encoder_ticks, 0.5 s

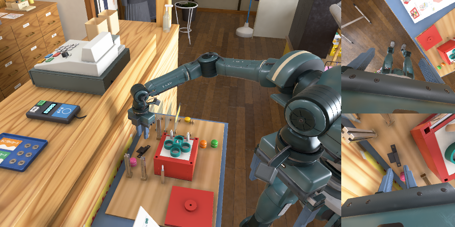R joints 63 67 -76 66 -94 75 -33, 469 -529 122, 1 3 -100, -51 86 2, 27. L joints 112 30 -82 99 -67 105 -106, 406 94 448, 0 0 -100, 0 -100 0, 110. Torso joints 488. Base. Camera 717 275 876, -34 -72 -61, -91 42 1
2765,2808,1186,2797,983,2907,1677,27,3322,2385,1119,3174,1280,3245,841,110,488,0,0,2048

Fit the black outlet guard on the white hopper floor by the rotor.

2704,2736,1171,2696,975,2825,1610,27,3321,2385,1119,3175,1280,3245,842,110,488,0,0,2048
